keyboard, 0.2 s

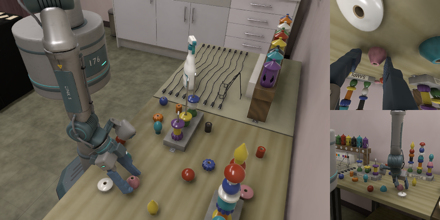R -100 704 530, 57 81 -9, 22 -5 98, 58. Base. Camera 731, 0 62 78, 100 0 0

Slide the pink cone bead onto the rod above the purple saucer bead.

> d4 f6 s2
